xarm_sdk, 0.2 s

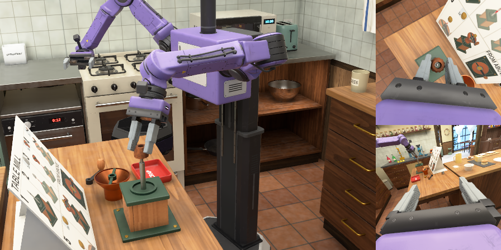R 467 -368 242, 48 88 -7, 88 -48 1, 94. L 614 501 218, 46 30 -84, 55 -84 0, 35. Base. Camera 1027 1376 650, -50 -79 -36, -84 54 -2
right.set_servo_cartesian([467.1, -367.5, 241.9, 168.1, -85.9, 73.2])
right.set_gripper_position(850)
left.set_servo_cartesian([614.1, 501.3, 218.0, 180.0, -33.1, 33.3])
left.set_gripper_position(316)
base.move(0.0, 0.0, 0.0)

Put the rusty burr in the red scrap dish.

right.set_servo_cartesian([466.9, -367.7, 241.9, 168.3, -85.9, 73.0])
left.set_servo_cartesian([614.3, 501.3, 235.2, 180.1, -33.2, 33.3])
left.set_gripper_position(3)
